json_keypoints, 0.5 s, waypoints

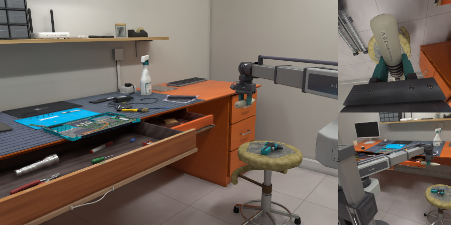R 689 -388 795, 0 0 -100, 100 -1 0, 34. Base. Camera -113 1126 1147, 65 -72 -24, -75 -67 -2
{"arm": {"points": [689.5, -387.8, 915.3, 661.9, -387.8, 795.3, 716.4, -388.2, 795.2]}, "base": [0.0, 0.0, 0.000]}

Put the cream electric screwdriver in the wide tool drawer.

{"arm": {"points": [689.4, -387.4, 915.6, 679.0, -387.5, 795.7, 699.0, -387.7, 795.6]}, "base": [0.0, 149.0, 0.000]}
